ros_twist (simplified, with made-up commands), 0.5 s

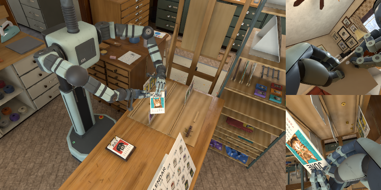R 546 82 264, 79 61 5, -41 59 -70, 0, tips 13 35 104, 19 45 105, 4 44 105, -8 32 50. L 573 114 268, 28 -74 -61, -42 48 -77, 0, tips 13 -34 104, 20 -46 106, 5 -45 105, -9 -36 47. Base. Camera 915 -620 1048, -37 61 -71, 83 55 4

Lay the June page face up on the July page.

right_twist: {linear: {x: 0.001, y: -0.036, z: -0.022}, angular: {x: -0.01, y: -0.01, z: 0.01}}
right_gripper: {position: 0.000}
right_thumb: {thumb_x: 0.000, thumb_y: 0.000, thumb_z: 0.000}
right_index: {index_x: 0.000, index_y: 0.000, index_z: 0.000}
right_middle: {middle_x: 0.000, middle_y: 0.000, middle_z: 0.000}
right_ring: {ring_x: 0.000, ring_y: 0.000, ring_z: 0.000}
left_twist: {linear: {x: -0.008, y: -0.001, z: 0.005}, angular: {x: 0.01, y: 0.01, z: 0.01}}
left_gripper: {position: 0.012}
left_thumb: {thumb_x: 0.000, thumb_y: 0.015, thumb_z: 0.000}
left_index: {index_x: 0.001, index_y: -0.019, index_z: -0.001}
left_middle: {middle_x: 0.001, middle_y: -0.016, middle_z: 0.000}
left_ring: {ring_x: 0.000, ring_y: 0.001, ring_z: 0.004}
cmd_vel: {linear: {x: 0.000, y: 0.000}, angular: {z: 0.000}}
